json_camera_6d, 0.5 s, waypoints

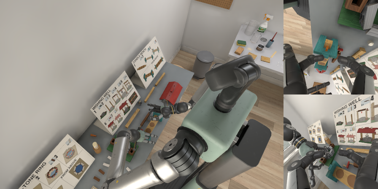R 54 144 1226, -97 24 3, -9 -46 88, 33, tips 0 -26 129, 23 102 129, 0 25 131, -23 103 129. L -1 290 1255, 23 22 95, -93 -23 27, 32, tips 0 26 129, 23 -100 131, 0 -24 131, -23 -102 130. Base. Camera 1295, 1 -59 -81
{"right": {"position": [0.054, 0.144, 1.226], "rotation": [-0.225, -0.853, -0.471, -0.086, -0.464, 0.882], "gripper": 0.033, "thumb": [0.000, -0.026, 0.129], "index": [0.023, 0.102, 0.129], "middle": [0.000, 0.025, 0.131], "ring": [-0.023, 0.103, 0.129]}, "left": {"position": [-0.001, 0.290, 1.255], "rotation": [-0.274, 0.949, -0.153, -0.935, -0.226, 0.275], "gripper": 0.032, "thumb": [0.000, 0.026, 0.129], "index": [0.023, -0.100, 0.131], "middle": [0.000, -0.024, 0.131], "ring": [-0.023, -0.102, 0.130]}, "base": [0.000, 0.000, 0.000]}

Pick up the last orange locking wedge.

{"right": {"position": [0.045, 0.155, 1.217], "rotation": [-0.177, -0.882, -0.437, -0.074, -0.430, 0.900], "gripper": 0.034, "thumb": [0.000, -0.027, 0.129], "index": [0.023, 0.102, 0.129], "middle": [0.000, 0.025, 0.131], "ring": [-0.023, 0.102, 0.129]}, "left": {"position": [-0.055, 0.280, 1.244], "rotation": [0.392, 0.889, -0.235, -0.914, 0.405, 0.008], "gripper": 0.032, "thumb": [0.000, 0.026, 0.129], "index": [0.023, -0.104, 0.128], "middle": [0.000, -0.024, 0.131], "ring": [-0.023, -0.102, 0.130]}, "base": [0.000, 0.000, -0.001]}
